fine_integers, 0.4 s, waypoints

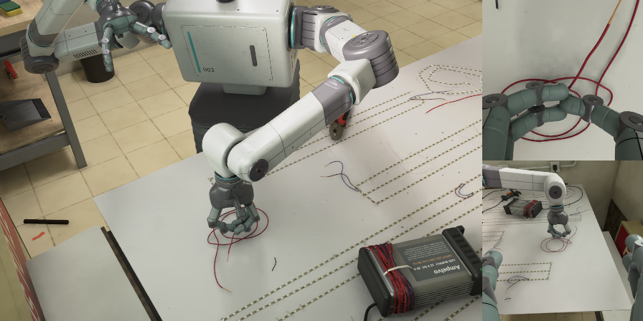R 438 -134 329, 66 65 -37, 71 -71 0, 126, tips 0 -75 146, 12 74 147, -12 74 147. L 681 139 33, 1 -1 -100, 46 -89 1, 0, tips 0 6 130, 12 -3 131, -12 -3 131. Camera 1434 402 875, -74 -23 -63, -24 97 -7
43753,-13372,32890,-21270,-8790,-14357,12610,0,-7488,14559,1152,7363,14674,-1152,7363,14674,68125,13949,3261,30414,7488,142,0,0,591,12988,1151,-277,13128,-1152,-256,13118

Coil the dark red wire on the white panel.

43744,-13347,32897,-21309,-8804,-14328,12610,0,-7487,14559,1151,7361,14675,-1151,7361,14675,68665,14300,2230,31230,3602,-4,17,0,191,12734,1151,90,12854,-1151,80,12857
